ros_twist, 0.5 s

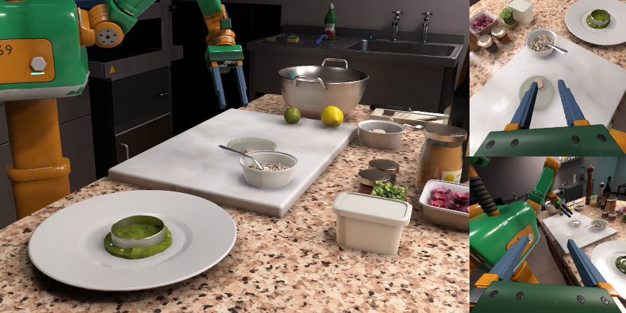R 283 -57 316, -47 84 -25, 87 40 -30, 80. L 196 440 140, 67 -3 -74, -4 -100 0, 40. Camera 1259 77 418, -89 31 -34, 32 95 1

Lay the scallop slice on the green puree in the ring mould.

right_twist: {linear: {x: 0.000, y: 0.000, z: 0.000}, angular: {x: 0.00, y: 0.00, z: 0.00}}
right_gripper: {position: 0.080}
left_twist: {linear: {x: 0.023, y: 0.052, z: -0.112}, angular: {x: -0.02, y: -0.03, z: 0.14}}
left_gripper: {position: 0.040}
